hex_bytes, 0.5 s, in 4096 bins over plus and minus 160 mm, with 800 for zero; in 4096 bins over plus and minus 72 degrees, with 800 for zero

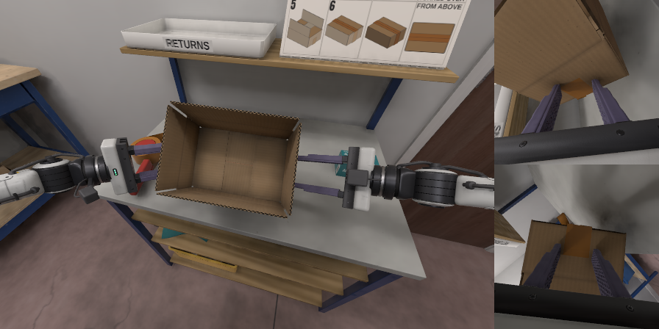R 119 356 322, -84 32 44, -14 66 -74, 56. L -176 356 372, 88 20 42, -6 95 -32, 56. Base. Head 3 46. Camera 1297, 0 72 70, 100 0 0

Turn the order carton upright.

8D98B285573B8119A08FD7AE8F083B6F87E3692905800800800800800
